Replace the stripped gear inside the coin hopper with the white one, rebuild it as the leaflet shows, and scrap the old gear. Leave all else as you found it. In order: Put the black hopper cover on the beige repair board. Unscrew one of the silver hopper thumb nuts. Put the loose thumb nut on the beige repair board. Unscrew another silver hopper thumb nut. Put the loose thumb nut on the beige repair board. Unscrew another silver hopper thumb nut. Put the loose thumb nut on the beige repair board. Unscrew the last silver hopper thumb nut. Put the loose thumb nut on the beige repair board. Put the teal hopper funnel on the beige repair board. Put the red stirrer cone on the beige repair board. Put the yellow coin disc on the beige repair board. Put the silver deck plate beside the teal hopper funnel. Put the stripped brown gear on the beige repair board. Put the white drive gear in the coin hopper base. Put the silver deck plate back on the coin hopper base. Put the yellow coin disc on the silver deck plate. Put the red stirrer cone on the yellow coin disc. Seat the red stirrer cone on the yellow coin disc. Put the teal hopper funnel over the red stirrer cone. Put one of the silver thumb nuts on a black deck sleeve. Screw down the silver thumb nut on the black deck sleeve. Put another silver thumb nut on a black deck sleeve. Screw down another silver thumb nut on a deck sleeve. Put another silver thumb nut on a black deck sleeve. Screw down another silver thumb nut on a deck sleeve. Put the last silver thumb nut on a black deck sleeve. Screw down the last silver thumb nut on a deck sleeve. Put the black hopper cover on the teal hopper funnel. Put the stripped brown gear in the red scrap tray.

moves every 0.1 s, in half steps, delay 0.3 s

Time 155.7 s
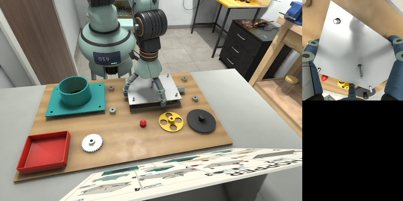C544 R502607373500600500597500522142t500420643i581543638m421542640e469481424

hold
R497494501
R497490501
R497488501
R497486501
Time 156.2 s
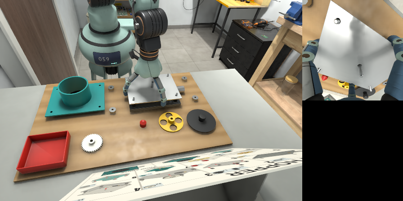C544 R502606373499600500597501522142t500420643i581543638m421542640e469480424

R497484501
R497484501
R497486501
R497486501
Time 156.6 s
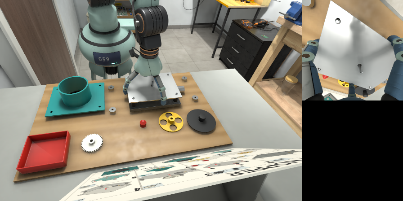C544 R502604373499600500597501522142t500420643i581543638m421542640e468479425

R497484501
R497484501
R497484501
R500486500
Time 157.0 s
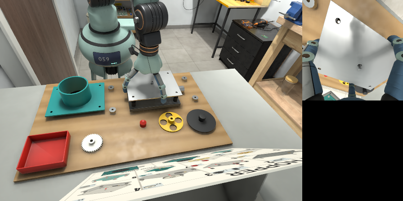C544 R501602373499600500597501522142t500420643i581543638m421542640e468478426

R500486500
R500484500
R500486500
R500486500
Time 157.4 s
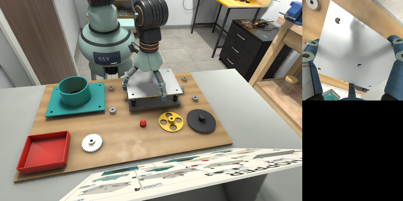C544 R501599373500600500597500522142t500420643i581543638m421541640e467477427

R500490500
R500492500
hold
hold
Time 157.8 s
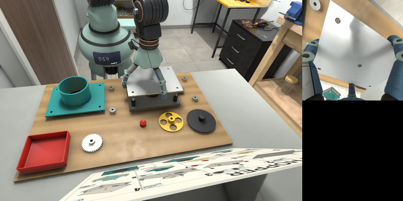C544 R501597373500600500597500522142t500420643i581543638m422541640e466476428

hold
R482478496501500498500
R462458494
R434460489
R413474484
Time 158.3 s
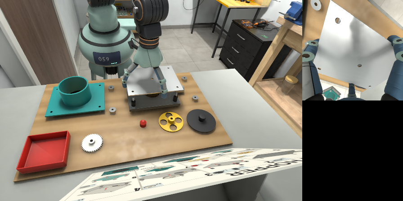C544 R501597373500600500597500522142t500420643i581543638m422541640e466476428

R401486480
R401494480
R403500482
R399500481
